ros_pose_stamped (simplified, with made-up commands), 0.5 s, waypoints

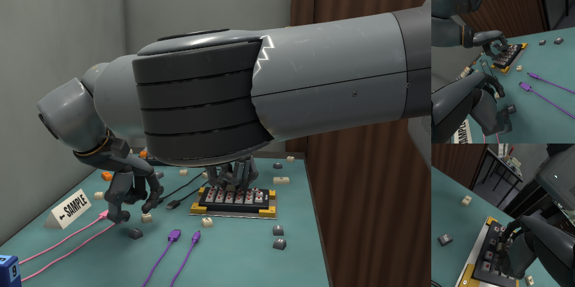R 439 -135 30, 0 2 -100, -100 5 0, 5, tips 17 30 107, 25 58 109, 6 44 66, -13 42 59. L 565 44 36, 0 1 -100, 25 97 1, 15, tips 17 -24 108, 26 -68 109, 6 -44 75, -13 -40 67. Camera 243 672 348, 26 -93 -26, -96 -27 0
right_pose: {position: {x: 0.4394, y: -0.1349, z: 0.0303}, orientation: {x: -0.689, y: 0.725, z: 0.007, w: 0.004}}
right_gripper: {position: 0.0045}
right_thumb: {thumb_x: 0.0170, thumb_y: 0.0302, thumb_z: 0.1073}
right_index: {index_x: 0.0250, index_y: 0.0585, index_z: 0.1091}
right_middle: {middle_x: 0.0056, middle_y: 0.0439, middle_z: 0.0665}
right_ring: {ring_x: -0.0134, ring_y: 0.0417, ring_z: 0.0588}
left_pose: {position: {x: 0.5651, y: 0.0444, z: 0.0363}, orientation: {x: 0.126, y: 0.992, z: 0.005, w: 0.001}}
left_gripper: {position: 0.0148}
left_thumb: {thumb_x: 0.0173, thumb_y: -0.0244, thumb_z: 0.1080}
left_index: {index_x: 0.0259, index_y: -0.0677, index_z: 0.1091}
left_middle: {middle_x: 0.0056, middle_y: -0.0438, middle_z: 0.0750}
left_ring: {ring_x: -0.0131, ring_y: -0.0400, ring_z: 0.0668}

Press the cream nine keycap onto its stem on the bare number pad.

right_pose: {position: {x: 0.4396, y: -0.1348, z: 0.0282}, orientation: {x: -0.685, y: 0.728, z: 0.005, w: 0.008}}
right_gripper: {position: 0.0069}
right_thumb: {thumb_x: 0.0171, thumb_y: 0.0280, thumb_z: 0.1073}
right_index: {index_x: 0.0250, index_y: 0.0605, index_z: 0.1092}
right_middle: {middle_x: 0.0056, middle_y: 0.0439, middle_z: 0.0664}
right_ring: {ring_x: -0.0133, ring_y: 0.0417, ring_z: 0.0588}
left_pose: {position: {x: 0.5650, y: 0.0443, z: 0.0364}, orientation: {x: 0.122, y: 0.993, z: 0.005, w: 0.003}}
left_gripper: {position: 0.0147}
left_thumb: {thumb_x: 0.0173, thumb_y: -0.0252, thumb_z: 0.1076}
left_index: {index_x: 0.0257, index_y: -0.0679, index_z: 0.1092}
left_middle: {middle_x: 0.0056, middle_y: -0.0438, middle_z: 0.0747}
left_ring: {ring_x: -0.0131, ring_y: -0.0400, ring_z: 0.0661}
